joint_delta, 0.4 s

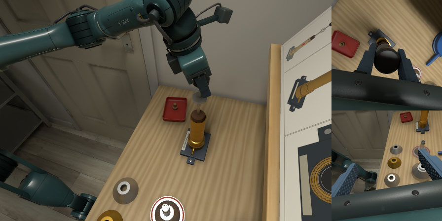R joints 49 35 -30 95 -65 88 -57, 443 -90 281, -22 88 -41, 97 26 3, 110. L joints 81 55 -57 79 -116 99 45, 572 428 282, 30 16 -94, 48 -88 0, 37. Torso joints 387. Base. Camera 625 95 591, -28 58 -77, 94 35 -7

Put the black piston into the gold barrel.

R500500500501500500500500 L493502499503500494503489 B500500500
